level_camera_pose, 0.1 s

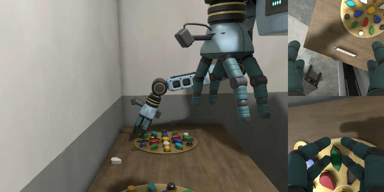R -31 324 1060, -42 90 9, 22 0 98, 15, tips 19 -16 131, 19 15 131, -19 16 131, -19 -16 131. L 137 85 421, 0 100 0, -33 0 94, 112, tips 19 66 131, 19 -66 131, -19 -66 131, -19 66 131. Base. Camera 374, -1 15 99, 100 4 0
R492581515458590509522500598015t500500500i500500500m500500500r500500500 L534521355500600500467500594112t500500500i500500500m500500500r500500500 B500500500

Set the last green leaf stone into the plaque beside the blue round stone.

R492584515459591509522500597016i500501500m500493498r500507498
